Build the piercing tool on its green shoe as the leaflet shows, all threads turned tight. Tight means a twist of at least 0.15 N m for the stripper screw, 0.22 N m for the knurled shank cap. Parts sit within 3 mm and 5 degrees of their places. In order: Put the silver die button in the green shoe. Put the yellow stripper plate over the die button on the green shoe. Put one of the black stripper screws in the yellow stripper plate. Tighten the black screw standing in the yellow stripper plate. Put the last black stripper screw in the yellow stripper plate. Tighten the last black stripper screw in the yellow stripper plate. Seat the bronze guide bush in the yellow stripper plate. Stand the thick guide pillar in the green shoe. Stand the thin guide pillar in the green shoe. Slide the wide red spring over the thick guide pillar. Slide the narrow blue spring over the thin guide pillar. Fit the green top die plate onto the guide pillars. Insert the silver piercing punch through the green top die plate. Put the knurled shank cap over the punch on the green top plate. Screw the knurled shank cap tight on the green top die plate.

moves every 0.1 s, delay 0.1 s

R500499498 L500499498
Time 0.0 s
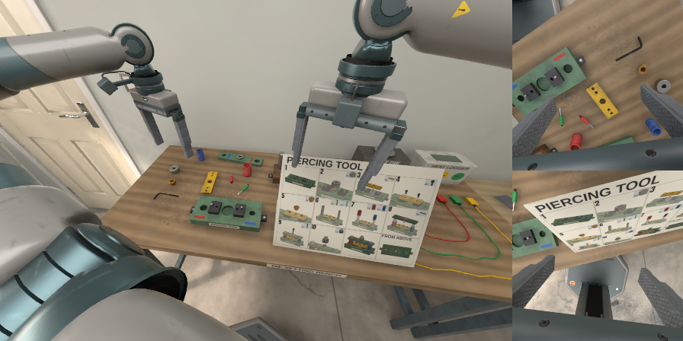C541 R537566315500600500585500448128e611513277 L434580361500600500414500552128e363524315 E531541

R504500495
R510502491
R520505483
R530508476
R539511468
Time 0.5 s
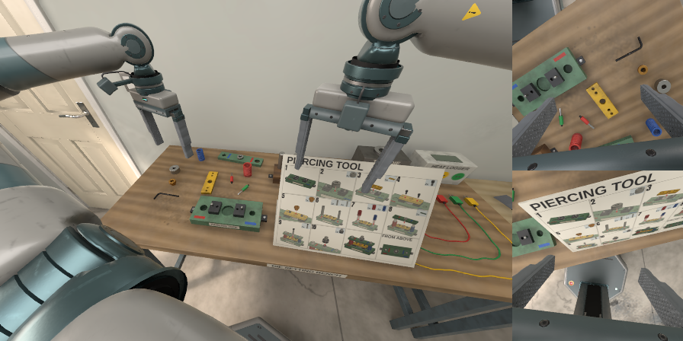C541 R539567313500600500586500448128e614514275 L434580361500600500414500552128e363524315 E531541

R544513464e542513467
R545513463e541513464
R542513465e539513463
R536511470
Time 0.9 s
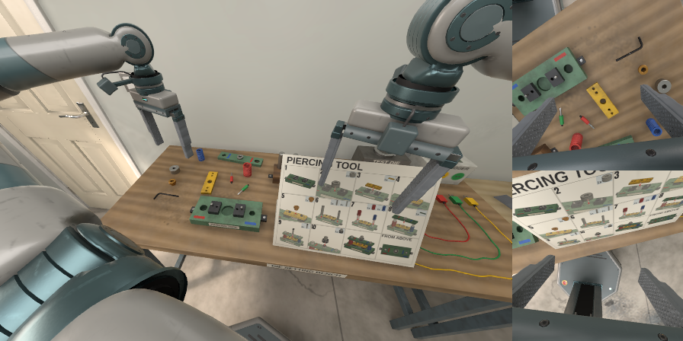C541 R552571303500600500586500448128e626518265 L434580361500600500414500552128e363524315 E531541

R528508476 L500499499
R519505484
hold
hold
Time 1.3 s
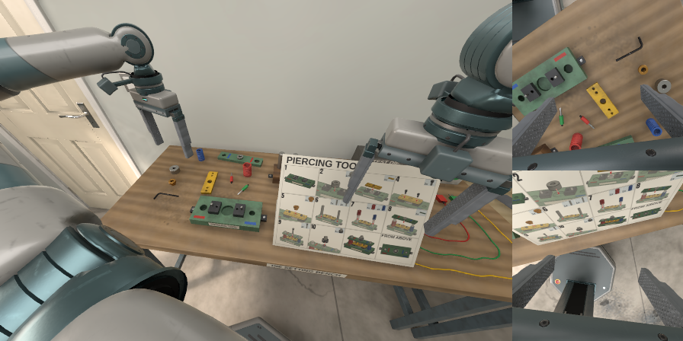C541 R562574295500600500586500448128e635521255 L434580361500600500414500552128e362524316 E531541

hold
hold
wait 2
R501498497
hold
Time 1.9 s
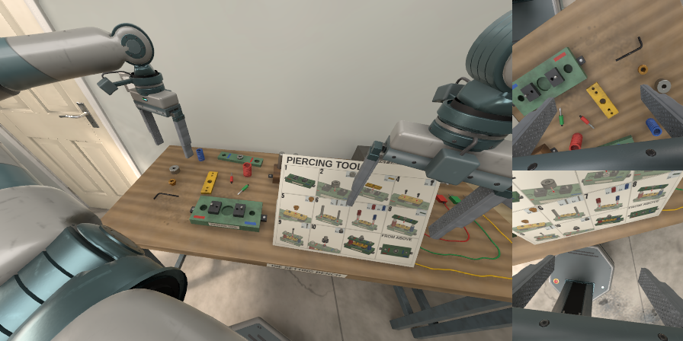C541 R563574294500600500586500448128e636522255 L434580361500600500414500552128e363524315 E531541

hold
hold
hold
B502503506
B506511521
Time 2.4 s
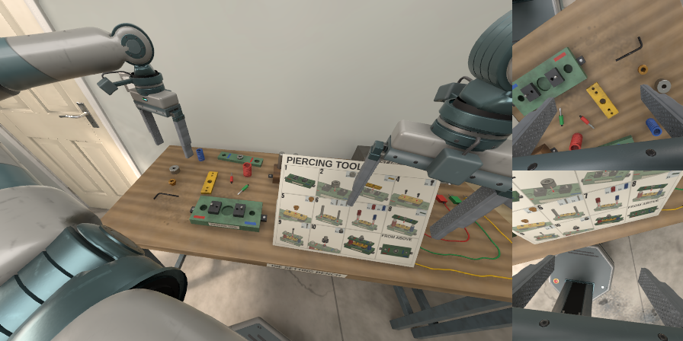C541 R563574294500600500586500448128e636521254 L434580361500600500414500552128e363524315 E531541

R499500499 B511522540
B514530553
B515531555
B513527548
